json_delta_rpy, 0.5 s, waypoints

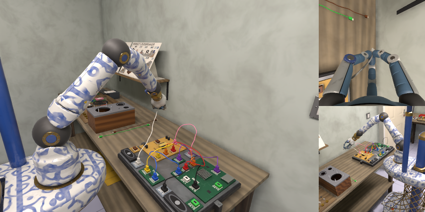R 676 210 209, 57 48 -66, 81 -45 37, 2, tips 0 -9 147, 9 5 147, -6 4 146. Base. Camera 17 -637 588, 57 75 -33, 80 -60 2

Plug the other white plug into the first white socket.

{"arm": {"position": {"x": -63.1, "y": -117.6, "z": 95.1}, "rotation": {"roll": -1.5, "pitch": 17.2, "yaw": -12.7}, "grip": 0.00, "thumb": {"thumb_x": 0.0, "thumb_y": 1.4, "thumb_z": -0.6}, "index": {"index_x": -2.3, "index_y": -0.6, "index_z": -0.5}, "middle": {"middle_x": 1.1, "middle_y": -0.6, "middle_z": -0.6}}}
